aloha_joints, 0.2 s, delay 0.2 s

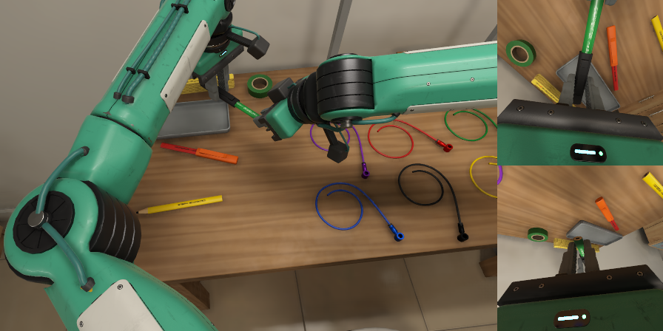R joints 97 -8 -103 74 -108 49 -131, 641 276 128, 44 44 -78, -70 71 1, 13. L joints 85 42 -79 69 83 -96 71, 724 357 124, 0 1 -100, -70 71 1, 18. Torso joints 519. Camera 264 332 617, 49 -3 -87, -10 -99 -2
[1.487, 0.727, -1.371, 1.208, 1.448, -1.684, 1.243, 0.17, 1.694, -0.145, -1.799, 1.284, -1.885, 0.852, -2.287, 0.12, 0.519]

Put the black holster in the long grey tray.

[1.486, 0.726, -1.370, 1.210, 1.453, -1.686, 1.246, 0.00, 1.691, -0.140, -1.799, 1.288, -1.894, 0.843, -2.279, 0.27, 0.519]
